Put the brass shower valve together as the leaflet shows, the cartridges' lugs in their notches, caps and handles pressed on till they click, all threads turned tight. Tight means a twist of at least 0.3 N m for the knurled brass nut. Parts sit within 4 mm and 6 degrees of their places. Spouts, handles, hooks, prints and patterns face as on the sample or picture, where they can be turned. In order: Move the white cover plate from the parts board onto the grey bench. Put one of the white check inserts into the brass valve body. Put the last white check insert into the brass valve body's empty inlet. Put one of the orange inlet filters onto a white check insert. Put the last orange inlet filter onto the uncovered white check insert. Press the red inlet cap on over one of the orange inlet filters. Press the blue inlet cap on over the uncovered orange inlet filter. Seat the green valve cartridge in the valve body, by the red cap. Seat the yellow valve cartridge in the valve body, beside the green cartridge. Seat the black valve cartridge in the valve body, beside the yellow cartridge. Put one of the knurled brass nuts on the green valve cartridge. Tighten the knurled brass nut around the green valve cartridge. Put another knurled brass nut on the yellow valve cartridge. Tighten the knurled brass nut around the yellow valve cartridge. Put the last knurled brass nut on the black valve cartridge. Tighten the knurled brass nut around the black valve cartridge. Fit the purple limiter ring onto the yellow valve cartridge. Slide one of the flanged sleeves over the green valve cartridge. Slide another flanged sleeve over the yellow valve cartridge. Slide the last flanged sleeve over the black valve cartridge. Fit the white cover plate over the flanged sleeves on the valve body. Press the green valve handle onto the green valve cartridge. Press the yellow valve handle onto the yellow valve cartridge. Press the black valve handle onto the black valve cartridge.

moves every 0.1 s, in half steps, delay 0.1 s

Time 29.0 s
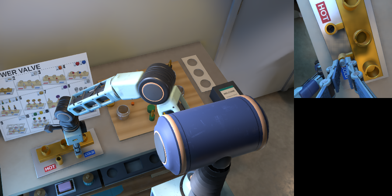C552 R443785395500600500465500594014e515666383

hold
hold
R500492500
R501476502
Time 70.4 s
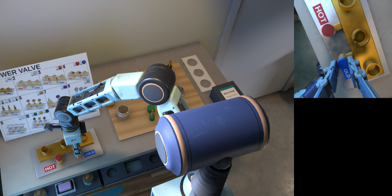C552 R443784394500600500472500596023e515666382

R500532500
R500536500e491512510
R500542500e489514511
R496504502500500500500
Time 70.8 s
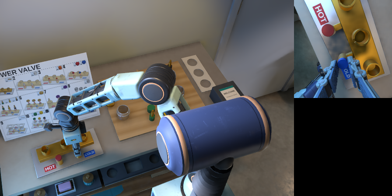C552 R443784394501600500472500596023e514667383

R498504501
hold
hold
hold
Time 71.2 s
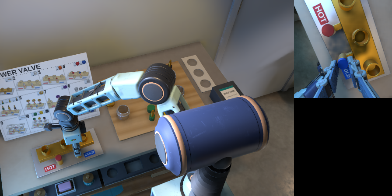C552 R443784394501600500472501596023e515667384

hold
hold
R500502500
R500500500
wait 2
R500500500502500499513
hold
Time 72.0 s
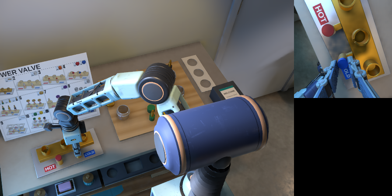C552 R443784394501600500472501596023e515667383

hold
R500500500
R500490500501498502500
R503476501501496502500
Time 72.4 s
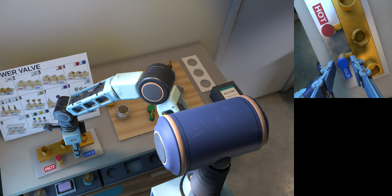C552 R443784394501600500472500596037e515667383

R520462511500492500500
R544454529500486500500
R569458543500482500493
R583468550500480500500
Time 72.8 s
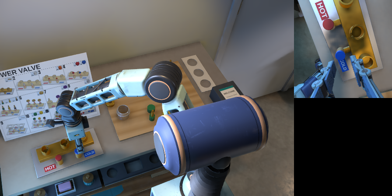C552 R448777397500600501466499594037e521662382

R590476556499480498500
R590480556499482498500
R592482557499482498500
R590484556500482500500
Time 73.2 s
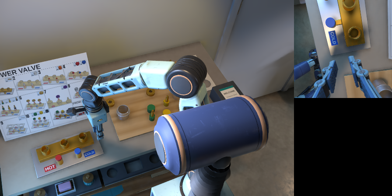C552 R467771409500600501452499588030e536655381

R591488558499482498500
R592490557499482498500
R590494556501480497500
R592496556502480499500
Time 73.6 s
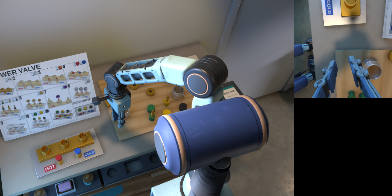C552 R487768421500600500441500581030e547651378

R592498557500480500500
R594498561500480500500
R591502558501480497500
R585508554501482497500
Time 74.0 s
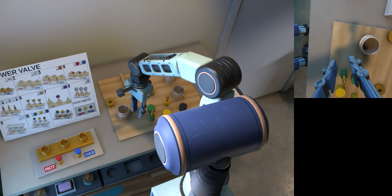C552 R507767434499600500429499571030e554650376

R567518542502484499500
R538528524502488499500
R511526506501492497500
hold
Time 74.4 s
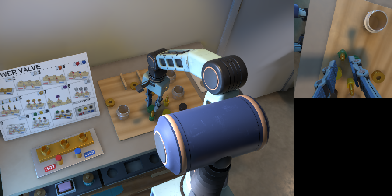C552 R521771442499600501422499562030e558651380

hold
R500500500500500500500
hold
R500500500
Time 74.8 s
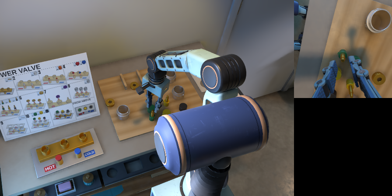C552 R521773443500600501421500561030e558651381

R500506500
R502516499
R502530499
R500544500
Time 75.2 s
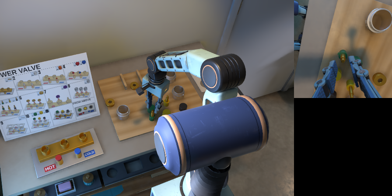C552 R521774442500600501421500561030e558652382

R500548500
R500542500
R500530500
R500520500
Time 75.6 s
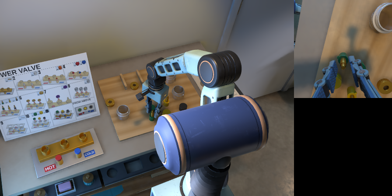C552 R521784443500600500421500561030e557654388

R500512500
hold
hold
R500500500500500500470
